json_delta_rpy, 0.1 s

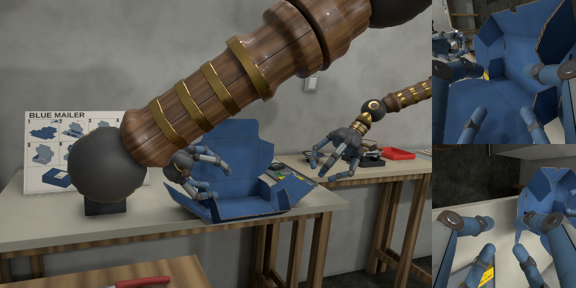R 522 -223 116, 10 65 -76, 78 41 46, 50, tips 0 -35 179, 34 0 179, 0 35 179, -34 0 179. L 607 168 115, -12 -87 -47, -63 44 -64, 91, tips 0 55 179, 55 0 179, 0 -56 179, -55 0 179. Base. Camera -192 643 457, 84 -49 -24, -50 -87 5

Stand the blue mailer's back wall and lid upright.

{"right": {"position": {"x": 0.6, "y": -0.7, "z": -0.2}, "rotation": {"roll": 0.1, "pitch": -0.1, "yaw": 0.0}}, "left": {"ring": {"ring_x": -1.0, "ring_y": 0.3, "ring_z": 0.6}}}
